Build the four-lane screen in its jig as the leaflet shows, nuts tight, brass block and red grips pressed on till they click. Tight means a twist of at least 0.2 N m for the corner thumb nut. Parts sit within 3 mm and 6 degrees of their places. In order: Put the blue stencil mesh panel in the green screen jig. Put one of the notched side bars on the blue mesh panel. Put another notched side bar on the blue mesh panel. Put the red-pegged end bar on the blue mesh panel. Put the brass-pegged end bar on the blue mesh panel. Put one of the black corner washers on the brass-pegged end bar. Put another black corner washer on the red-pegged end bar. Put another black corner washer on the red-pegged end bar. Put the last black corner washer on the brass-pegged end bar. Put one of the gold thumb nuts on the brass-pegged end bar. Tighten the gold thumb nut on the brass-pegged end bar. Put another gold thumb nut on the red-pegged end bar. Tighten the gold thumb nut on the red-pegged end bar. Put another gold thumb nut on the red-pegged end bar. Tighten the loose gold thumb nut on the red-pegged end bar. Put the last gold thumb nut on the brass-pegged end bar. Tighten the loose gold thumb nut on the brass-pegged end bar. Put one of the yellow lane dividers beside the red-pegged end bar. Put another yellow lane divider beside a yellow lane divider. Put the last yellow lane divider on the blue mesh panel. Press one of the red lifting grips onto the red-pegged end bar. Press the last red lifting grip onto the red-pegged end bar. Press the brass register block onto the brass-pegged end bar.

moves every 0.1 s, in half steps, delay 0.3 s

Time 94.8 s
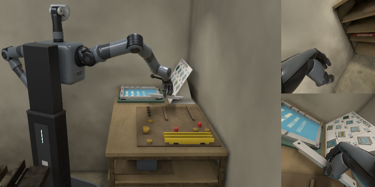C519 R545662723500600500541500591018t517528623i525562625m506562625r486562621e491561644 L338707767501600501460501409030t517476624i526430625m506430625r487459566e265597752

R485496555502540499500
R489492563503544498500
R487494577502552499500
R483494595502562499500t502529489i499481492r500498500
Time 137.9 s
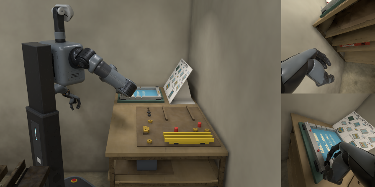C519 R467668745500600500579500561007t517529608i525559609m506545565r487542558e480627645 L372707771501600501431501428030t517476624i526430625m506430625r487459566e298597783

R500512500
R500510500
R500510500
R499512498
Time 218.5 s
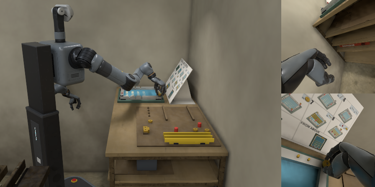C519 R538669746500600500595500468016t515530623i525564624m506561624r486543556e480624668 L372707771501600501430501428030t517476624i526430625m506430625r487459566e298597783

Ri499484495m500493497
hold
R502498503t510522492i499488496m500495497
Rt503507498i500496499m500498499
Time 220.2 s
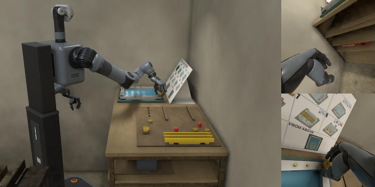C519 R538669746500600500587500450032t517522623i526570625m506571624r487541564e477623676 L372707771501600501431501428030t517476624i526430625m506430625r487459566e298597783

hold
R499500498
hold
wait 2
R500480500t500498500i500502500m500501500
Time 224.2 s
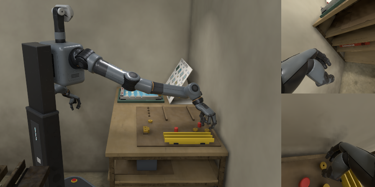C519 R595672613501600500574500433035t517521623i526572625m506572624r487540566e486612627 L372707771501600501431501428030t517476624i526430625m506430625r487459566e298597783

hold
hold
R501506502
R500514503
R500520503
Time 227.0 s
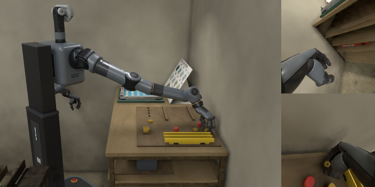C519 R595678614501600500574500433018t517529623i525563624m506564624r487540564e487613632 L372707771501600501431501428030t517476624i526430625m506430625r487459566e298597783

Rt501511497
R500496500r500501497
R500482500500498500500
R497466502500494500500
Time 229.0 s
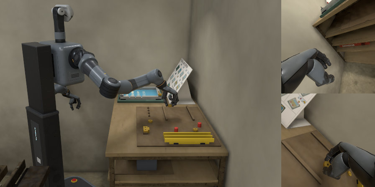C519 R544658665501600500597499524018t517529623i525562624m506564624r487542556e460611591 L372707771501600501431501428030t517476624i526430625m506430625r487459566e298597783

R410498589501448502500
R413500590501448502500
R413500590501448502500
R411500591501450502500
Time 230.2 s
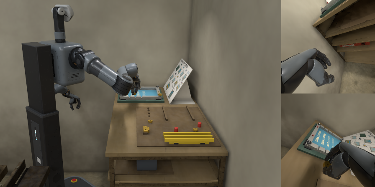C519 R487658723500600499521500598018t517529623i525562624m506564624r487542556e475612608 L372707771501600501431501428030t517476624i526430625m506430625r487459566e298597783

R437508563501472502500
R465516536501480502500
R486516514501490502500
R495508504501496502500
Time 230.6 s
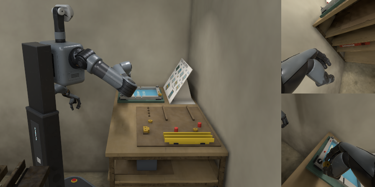C519 R469659742500600500494500600018t517529623i525562624m506564624r486543556e481621627 L372707771501600501431501428030t517476624i526430625m506430625r487459566e298597783

R500502500
hold
R500500500
hold
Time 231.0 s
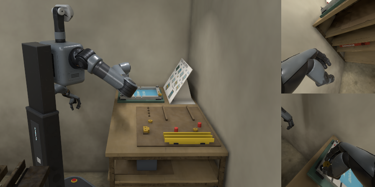C519 R466662745499600500486500599018t517529623i525562624m506564624r486543556e481623633 L372707771501600501431501428030t517476624i526430625m506430625r487459566e298597783

hold
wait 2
R500504500
R500506500
R500508500
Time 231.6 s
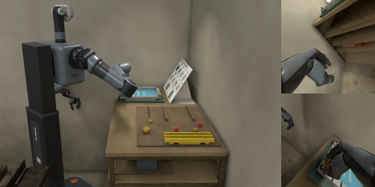C519 R466662745499600500487500599018t517529623i525562624m506564624r486543556e481624633 L372707771501600501431501428030t517476624i526430625m506430625r487459566e298597783

R502508499498500501500
hold
hold
hold
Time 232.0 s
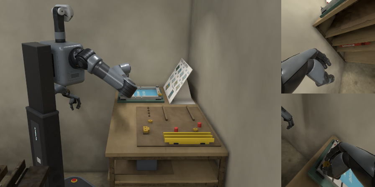C519 R466664745499600500487500599018t517529623i525562624m506564624r486543556e481624632 L372707771501600501431501428030t517476624i526430625m506430625r487459566e298597783

R498502501
R500504500
R500508500
R499510498
R499510498
R499510498
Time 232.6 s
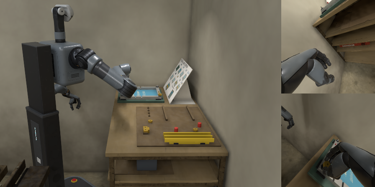C519 R466664745499600500487500599018t517529623i525562624m506564624r486543556e480624633 L372707771501600501431501428030t517476624i526430625m506430625r487459566e298597783

R500510500
R500506500
R499502498
hold
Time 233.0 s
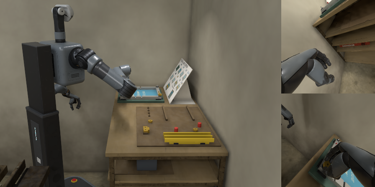C519 R466666745499600500487500599018t517529623i525562624m506564624r486543556e480625632 L372707771501600501431501428030t517476624i526430625m506430625r487459566e298597783

hold
R499502498500526500500
R498502501500556500500
R498502501500582500500
R500502503499598498500
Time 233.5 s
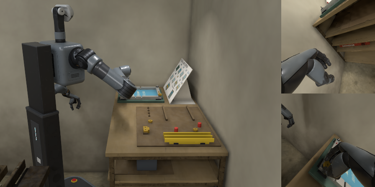C519 R466667745499600500487500599017t517529623i525562624m506564624r486543556e480625632 L372707771501600501431501428030t517476624i526430625m506430625r487459566e298597783

R500502503499606498500
R500502503500602500500
R498502501500564500500
hold
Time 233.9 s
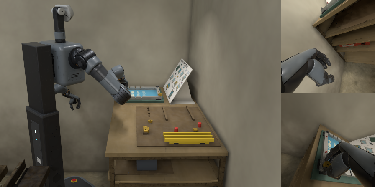C519 R466667745499600500541500591017t517529623i525562624m506564624r486543556e471637635 L372707771501600501431501428030t517476624i526430625m506430625r487459566e298597783

hold
hold
R500500500t501506499i500497499m500497499
Rt499500500i500499500m500499500
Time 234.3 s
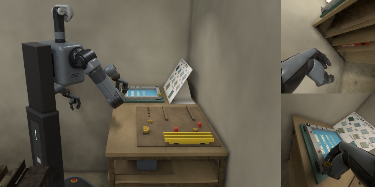C519 R466667746499600501579500561017t517529623i525561624m506564624r486543556e462645644 L372707771501600501431501428030t517476624i526430625m506430625r487459566e298597783

Rt500499500i500501500m500501500
Rt500499500i500502500m500502500
Rt500498500i500502500m500502500
Rt500497500i500503500m500503500
Rt500492500i501509500m500507500r500499504
Rt500494500i501509500m500507500r500497506
R500498500r500497507
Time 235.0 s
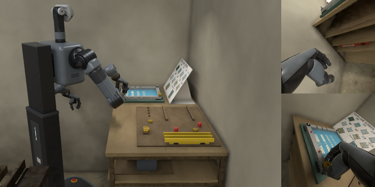C519 R466668745499600501579500562022t516527623i525564624m506566624r486543556e462645644 L372707771501600501431501428030t517476624i526430625m506430625r487459566e298597783

Rr500499505
R502500509i500501500r500500504
R506504523499500498500r500500503
R509504531
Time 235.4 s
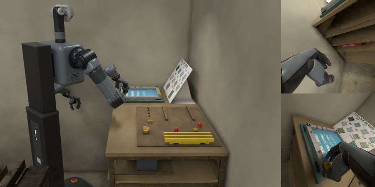C519 R466668745499600501579500562036t516520623i526573624m506573624r487540562e462645644 L372707771501600501431501428030t517476624i526430625m506430625r487459566e298597783

R512502528
R517500522t501501500
R524500514
R529498508t500503500e514490504
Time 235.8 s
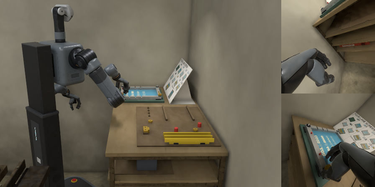C519 R467668750499600500579501562039t516518623i526574624m506574624r487540566e463645648 L372707771501600501431501428030t517476624i526430625m506430625r487459566e298597783

R530500499t499505500e515490496
R528500490t497505500
R523502481t495504500
R514502476
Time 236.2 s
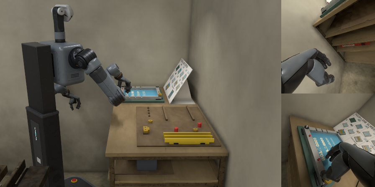C519 R472668754499600500579500562040t520517624i526574624m506574624r487540566e465643651 L372707771501600501431501428030t517476624i526430625m506430625r487459566e298597783

R505502471t495498500
R495502471t495495500
R487502474499500498500t496492501
R479504481t498489501
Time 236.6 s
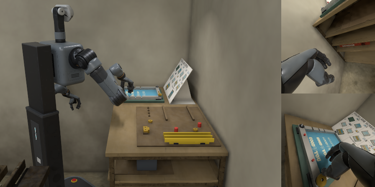C519 R476668751499600500579500561032t518525623i526574624m506574624r487540566e466643648 L372708771501600501431501428030t517476624i526430625m506430625r487459566e298597783

R472504487t500488501
R469502496t502489501
R472502507t504491501
R477500516t505496501 L498500501
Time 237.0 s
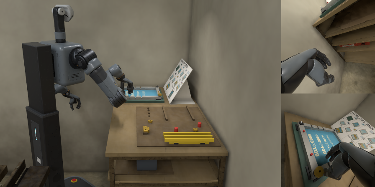C519 R474668746500600500579500561032t513525623i526574624m506574624r487540566e465643644 L372707771501600501430501428030t517476624i526430625m506430625r487459566e298597783

R483500521t506500501
R493500523t504503500
R505500522t503505500
R512500518t501506499
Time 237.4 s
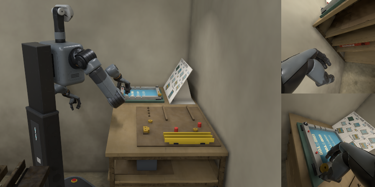C519 R469668747500600500579500561045t515512624i526574624m506574624r487540566e463644645 L372707771501600501430501428030t517476624i526430625m506430625r487459566e298597783

R518500516t500506499
R524500511t499507499
R528500503t498507499e512490496
R527502492t497505500e512490486
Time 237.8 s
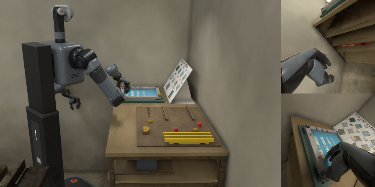C519 R469668752500600500579500561043t519514624i526574624m506574624r487540566e463644651 L372707771501600501431501428030t517476624i526430625m506430625r487459566e298597783

R522502480t496503500e508494478
R513502474t495501500
R506502472t495498500
R496502472t496495501
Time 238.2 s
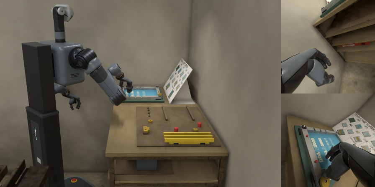C519 R474668753500600500579500561034t520523623i526574624m506574624r487540566e465643649 L372707771501600501431501428030t517476624i526430625m506430625r487459566e298597783

R487502474t497493501
R478502479t498490501
R472502487t499489501
R469502496t501488501
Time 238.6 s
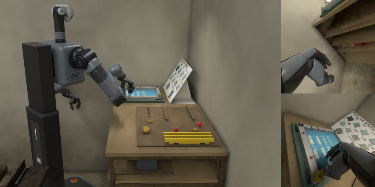C519 R476668748500600500579500561030t516527622i526574624m506574624r487540566e465643646 L372707771501600501431501428030t517476624i526430625m506430625r487459566e298597783

R471502508t504490501
R475502517t506495501
R482500522t506499501
R493500523t505503500
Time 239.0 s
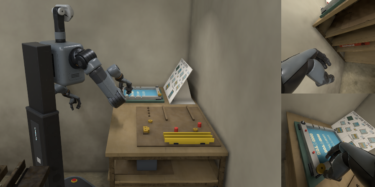C519 R472668745500600500579500561039t511519623i526574624m506574624r487540566e464644644 L372707771501600501430501428030t517476624i526430625m506430625r487459566e298597783

R505500522t503504500
R512500518t501506500
R520500515t500506500
R523500510t499507499
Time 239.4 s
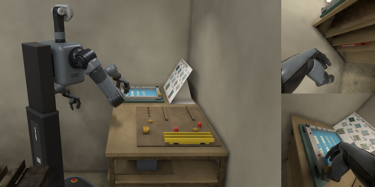C519 R468668750500600500579500561045t517512624i526574624m506574624r487540566e463644648 L372707771501600501431501428030t517476624i526430625m506430625r487459566e298597783

R526500500t498506499
R525500490t497504499
R523502481
R514502476t495500500e509494475
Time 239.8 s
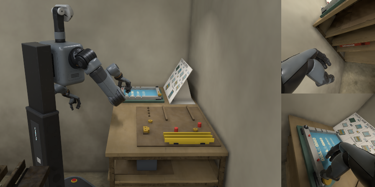C519 R471668753500600500579500561039t520518624i526574624m506574624r487540566e464644651 L372707771501600501431501428030t517476624i526430625m506430625r487459566e298597783

R503502472t495498500
R494502474t496496500
R486502476t497493501
R479504481t498491501
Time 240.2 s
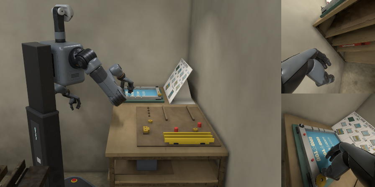C519 R476668751500600500579500561032t519525623i526574624m506574624r487540566e465643648 L372707771501600501431501428030t517476624i526430625m506430625r487459566e298597783

R472504487t499489501
R469502496t501489501
R469502506t504490501
R475500517t506495501
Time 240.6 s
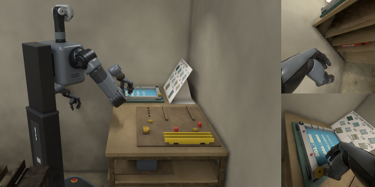C519 R474668746500600500579500561032t513525622i526574624m506574624r487540566e464643643 L372707771501600501430501428030t517476624i526430625m506430625r487459566e298597783

R483500524t507499501
R494500525t505503501
R505500522t503505500
R512500518t501506500
